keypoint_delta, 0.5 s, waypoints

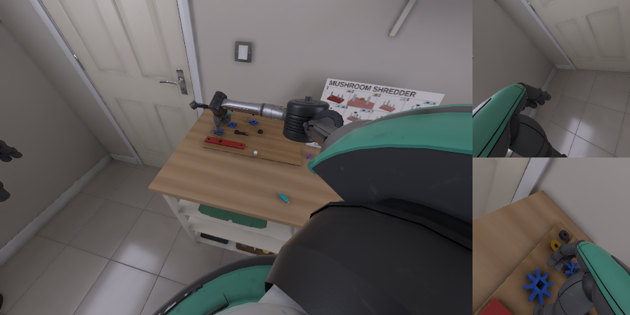R -73 494 655, -1 100 -1, 5 1 100, 61, tips 15 8 125, 24 85 126, 6 85 125, -10 40 66, -21 39 60. L -435 250 182, 0 100 0, 60 0 -80, 96, tips 15 12 123, 21 -106 124, 4 -106 125, -13 -107 122, -28 -104 102. Base. Head -37 46. Camera 529, 1 74 68, 100 -2 0

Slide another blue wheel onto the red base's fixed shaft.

R500517499499500501499500502t500500500i500500500m500500500r500500500l500500500 L500500500 B500500500 E500499
